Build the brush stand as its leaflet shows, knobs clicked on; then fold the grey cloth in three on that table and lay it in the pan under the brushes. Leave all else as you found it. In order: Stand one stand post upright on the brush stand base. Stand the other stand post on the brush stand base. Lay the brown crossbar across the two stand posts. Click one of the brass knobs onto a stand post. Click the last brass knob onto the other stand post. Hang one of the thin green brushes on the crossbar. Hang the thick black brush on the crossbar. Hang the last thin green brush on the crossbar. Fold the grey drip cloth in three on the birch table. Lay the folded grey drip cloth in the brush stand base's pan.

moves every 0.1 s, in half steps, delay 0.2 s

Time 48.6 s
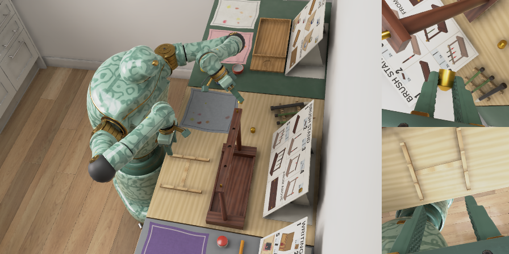C553 R440851484500600500477500403052e392796430 L512839528557572462487554583020e511831605

L492464475512526477500
L492466475511526475500e499490480
L492470475512526474500e499490483
L492472475512526474500
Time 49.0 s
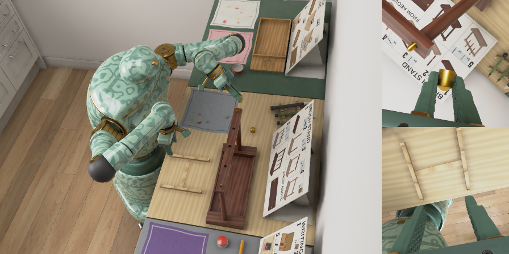C553 R440851484500600500477500403052e392795430 L510830522562565456516544588020e511828600

L492476475512526477500
L494478474512526477500
L495480475512526474500
L493482477512526474500
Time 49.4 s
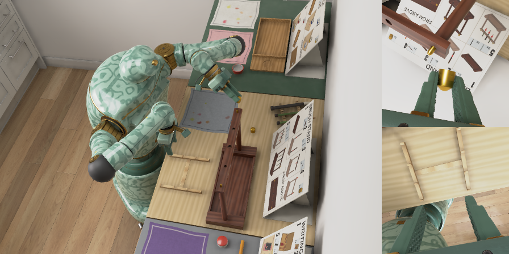C553 R440851484500600500477500403052e392795430 L509826517564559451537533587020e511829595

L492486478512526477500
L492490475512526477500
L495496478512526477500
L495500481512524477500
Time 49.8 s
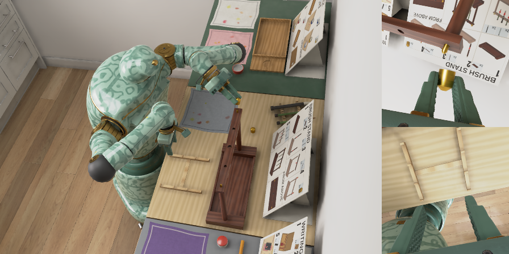C553 R440851484500600500477500403052e392795430 L508822512564552443558517580020e511835589

L495510488507518481500e496548480
L496518495505512488500e495544488
L499514498
hold
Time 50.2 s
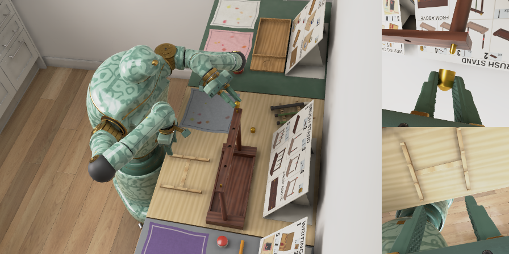C553 R440851484500600500477500403052e392796430 L507824508561547437571501570020e510844585

hold
hold
L500504500499500498500
L501510502497500497500
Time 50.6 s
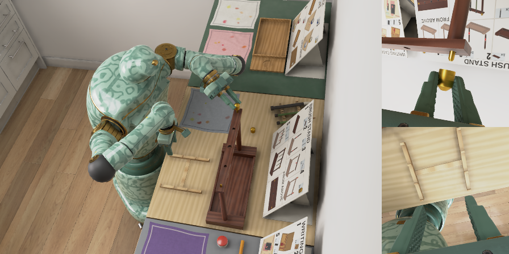C553 R440851484500600500477500403052e392795430 L507825508561547437572500570020e510845585

L500516503
L500516503499500498500
L500516500
L500516500
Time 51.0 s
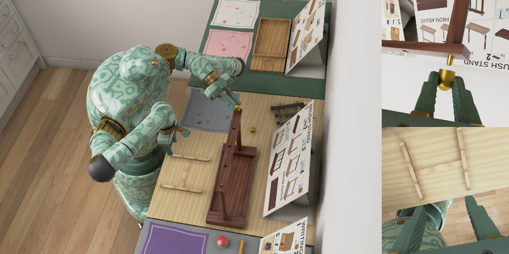C553 R440851484500600500477500403052e392795430 L507827509562545436572500570020e509849586

L498516501
L498518501
L498516501
L499518498
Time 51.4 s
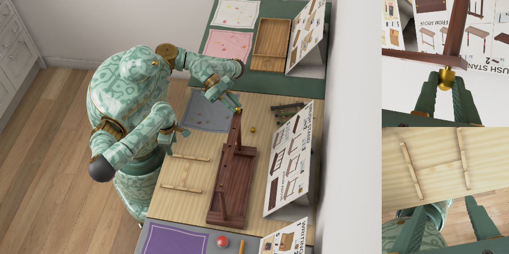C553 R440851484500600500477500403052e392795430 L507831509562544436572500570020e509852587

hold
hold
L502512496
L502506496
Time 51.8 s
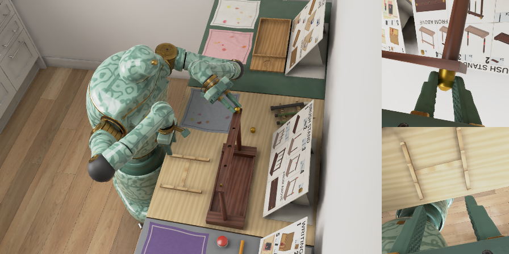C553 R440851484500600500477500403052e392795430 L507831509563543435572500570020e509854587

L500500497
L500494497
hold
L498494501
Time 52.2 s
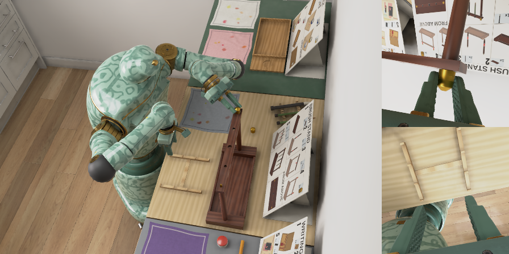C553 R440851484500600500477500403052e392795430 L507831508562545436572500570020e509852586

hold
hold
R518512519500496494500 L498502501
R536526540500492487500 L498504501500500500522e499510496
